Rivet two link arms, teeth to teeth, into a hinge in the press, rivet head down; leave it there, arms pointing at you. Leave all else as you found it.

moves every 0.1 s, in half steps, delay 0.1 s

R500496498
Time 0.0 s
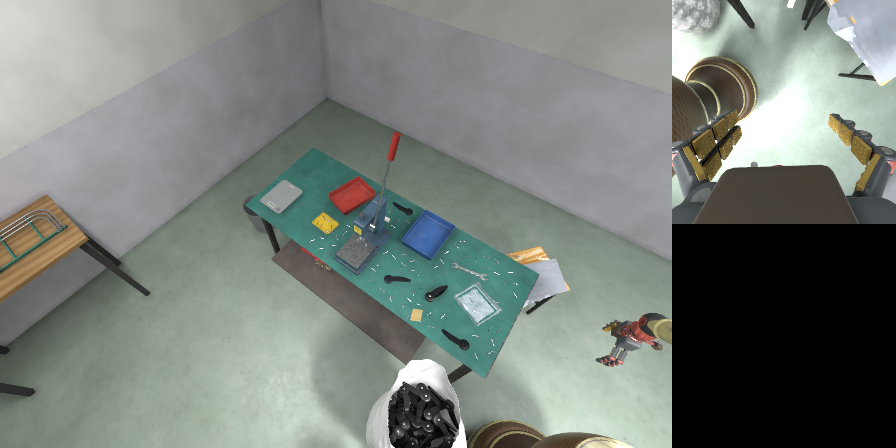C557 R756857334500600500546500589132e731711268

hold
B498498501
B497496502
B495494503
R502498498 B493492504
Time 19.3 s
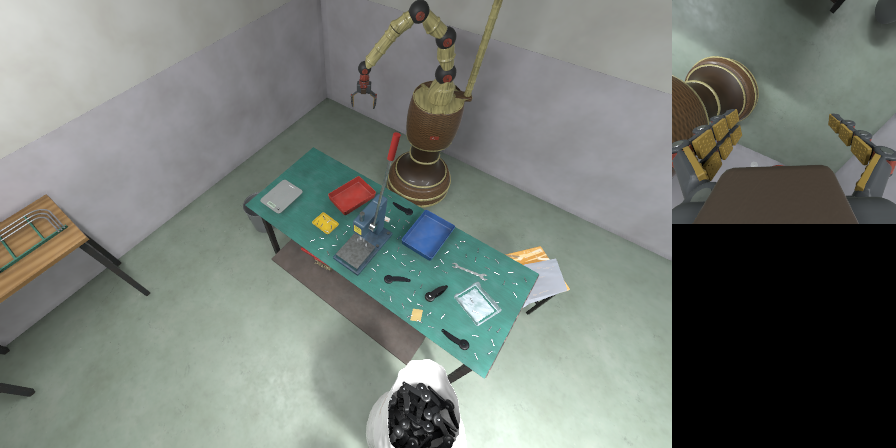C557 R525857731500600500401500511132e596711731

B490476503
B491479503
B491481503
B492482502
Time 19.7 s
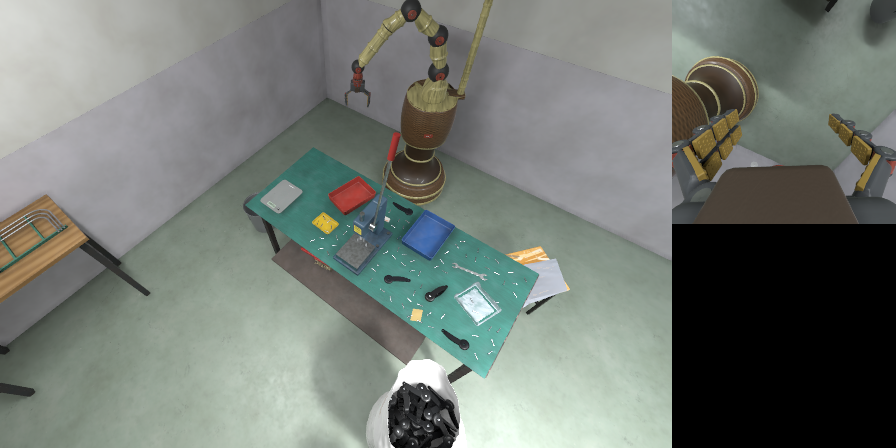C557 R515857735500600500401500510132e586711736

B493484502
B494486502
B495488502
B496489501
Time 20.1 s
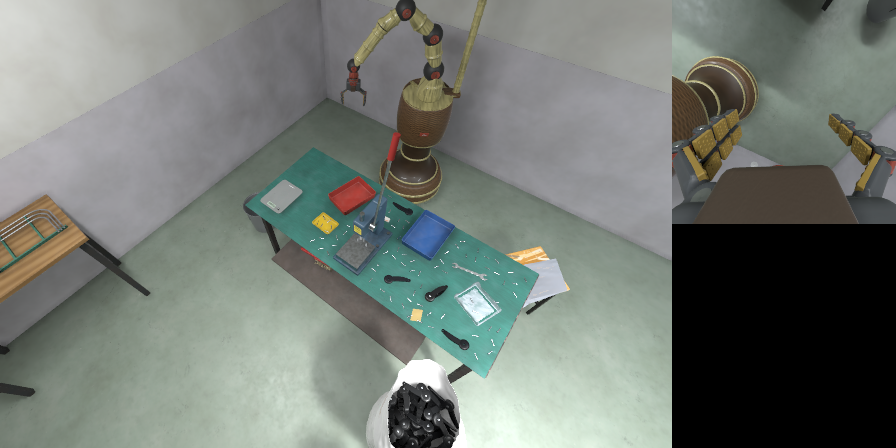C557 R509857738500600500400500510132e580711739

B497491501
B497494501
B498496501
hold
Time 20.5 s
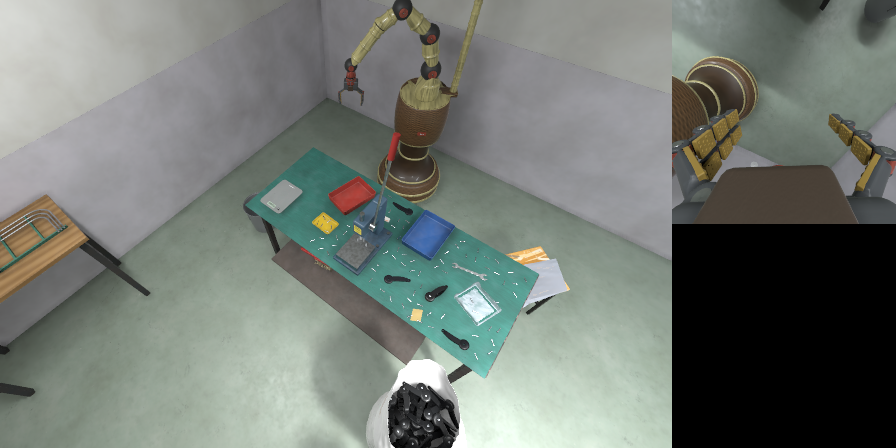C557 R505857739500600500400500509132e576711741

B500499500
B499498500
B498496501
B497494502
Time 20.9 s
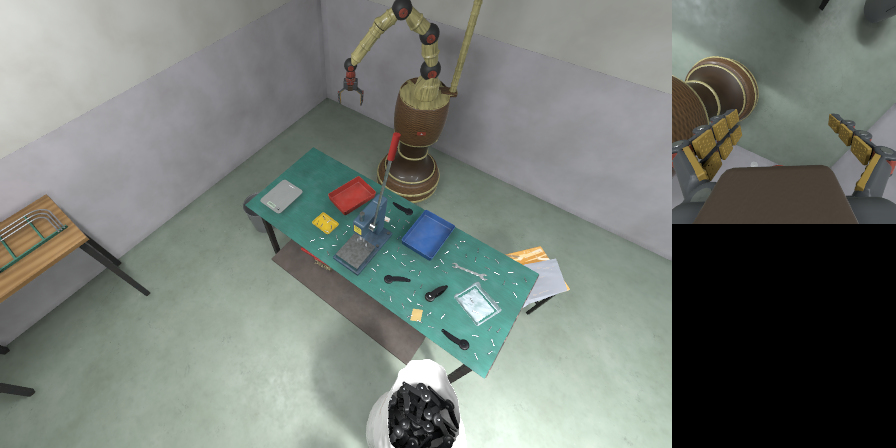C557 R505857739500600500400500509132e575711741

B496492503
B495490503
B495488504
B494486505
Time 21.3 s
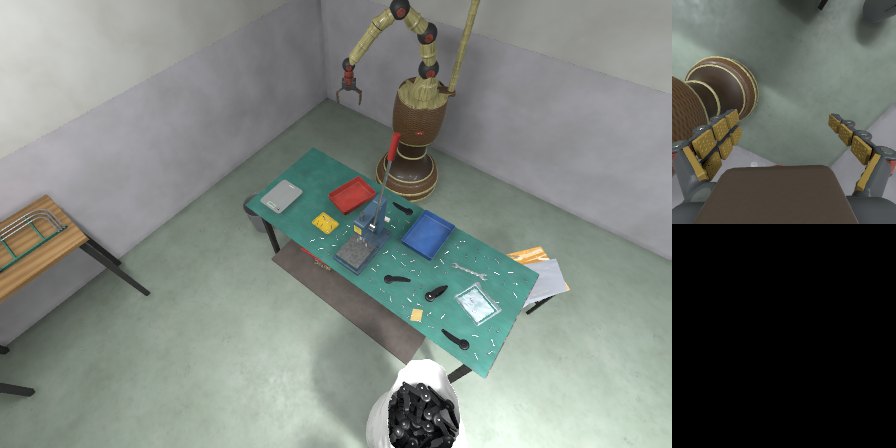C557 R501857740500600500400500509132e572711743

B492483505
B491481505
B491480506
B490478507
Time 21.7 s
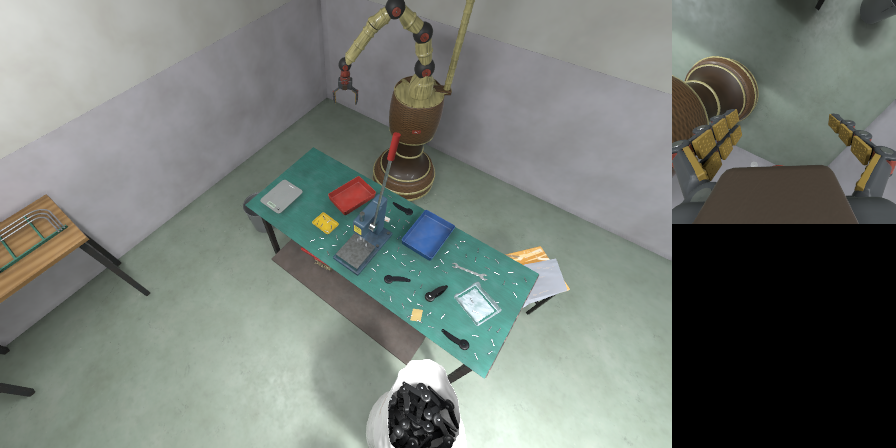C557 R495857742500600500400500507132e566711745

B489476508
B488474508
B487472508
B486470509
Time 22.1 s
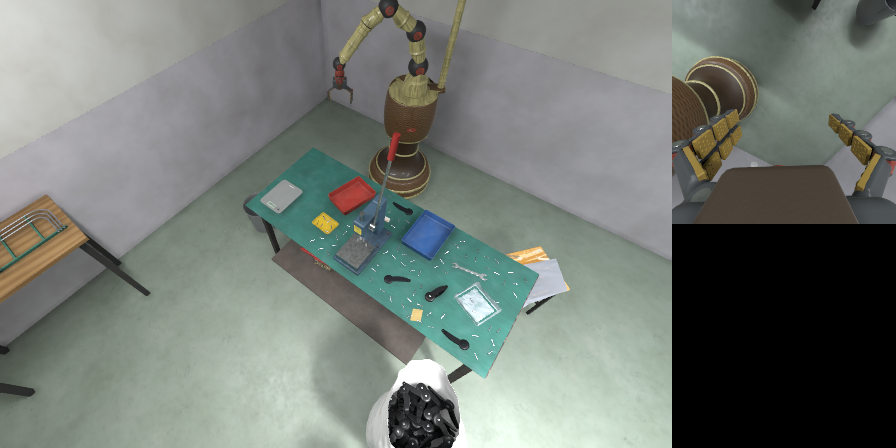C557 R486857744500600500400500505132e556711749

B486469510
B485467510
B484465510
B484464511
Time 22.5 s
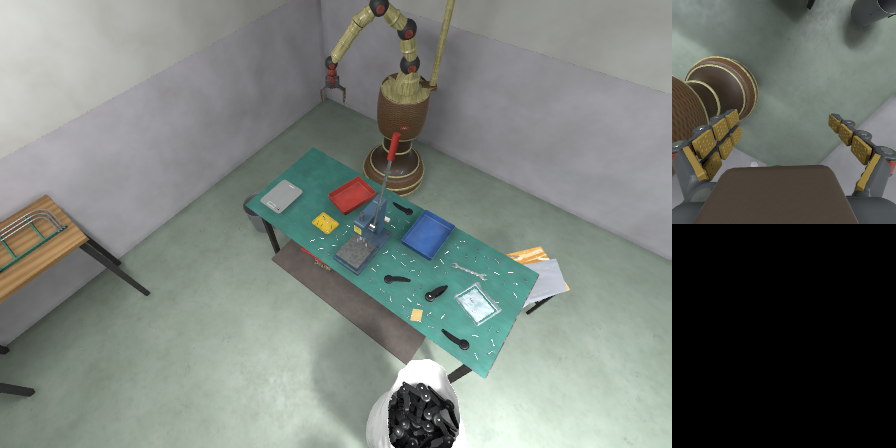C557 R473857747500600500400500502132e543711754

B483463512
B482461512
B482460512
B482459512
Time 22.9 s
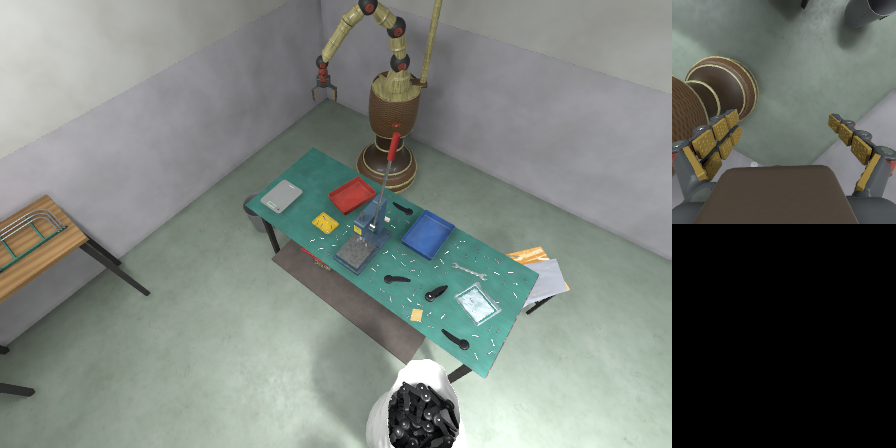C557 R458857750500600500400500499132e528711760

B481458513
B480456514
B480455514
B480455514
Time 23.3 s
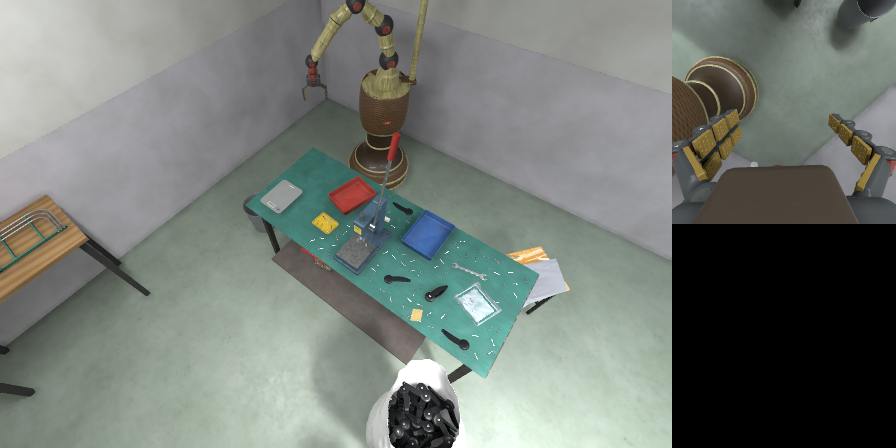C557 R441857753500600500400500495132e511711765

B479454514
B479453514
B479453514
B478452514
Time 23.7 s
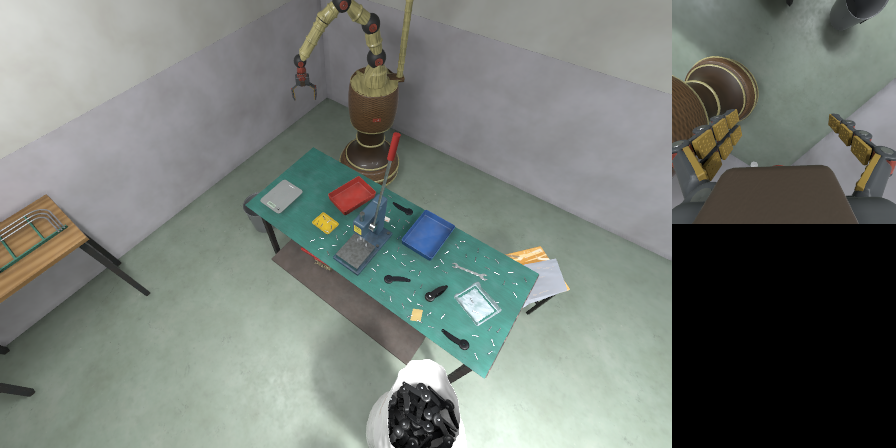C557 R422857755500600500400500491132e491711770

B478451515
B478451515
B478451515
B478451515
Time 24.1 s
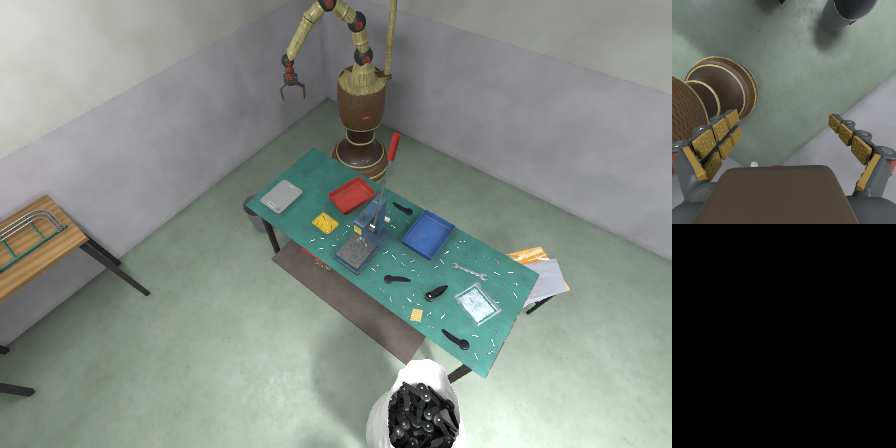C557 R402857757500600500401500486132e470711775

B478451515
B478451515
B478451515
B478451515
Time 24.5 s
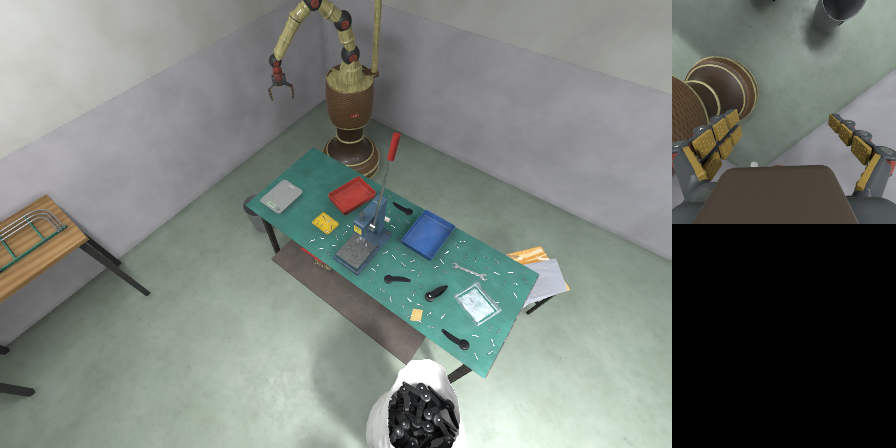C557 R382857758500600500402500482132e449711779

B478451515
B479452515
B479453515
B479453514
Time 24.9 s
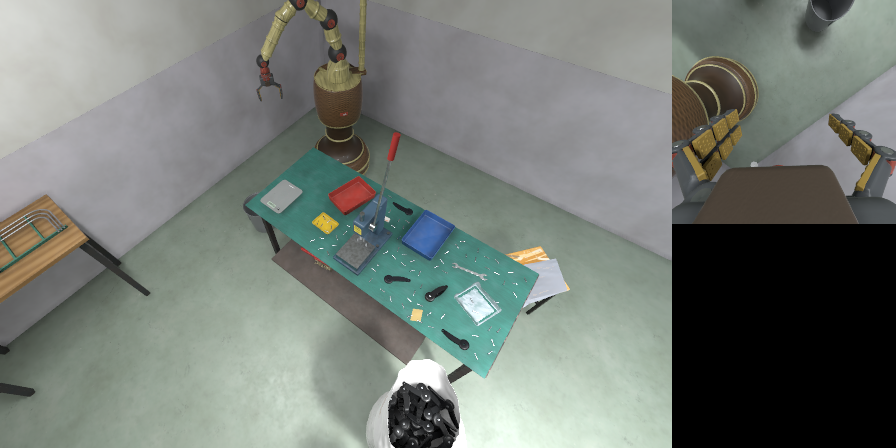C557 R361857757500600500403500477132e428711781

B479453514
B479454514
B480455514
B480456513
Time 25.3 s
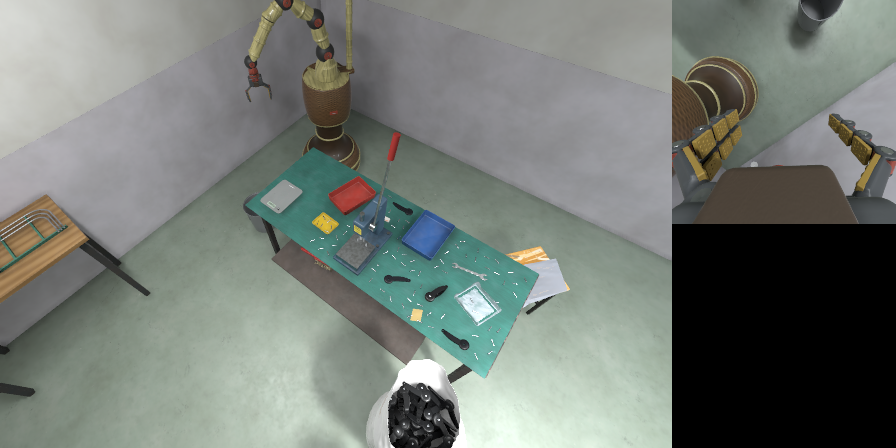C557 R342857756500600500404500473132e408711783

B481457513
B481459513
B482460512
B482461512
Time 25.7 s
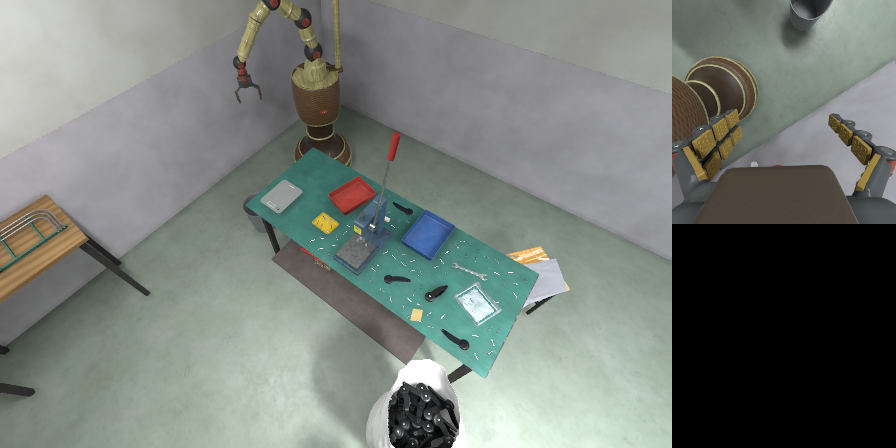C557 R325857754500600500405500470132e389711784

B483462512
B483463511
B484464511
B485466510
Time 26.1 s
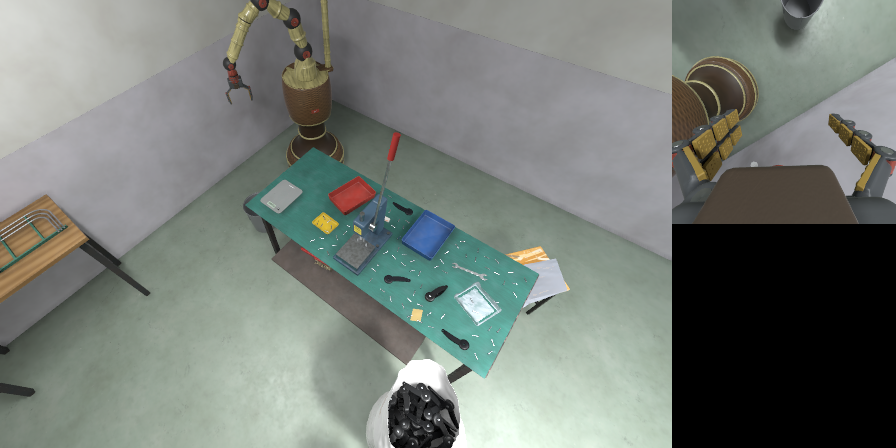C557 R309857752500600500406500466132e373711784

B486468510
B486470509
B487472509
B488473508
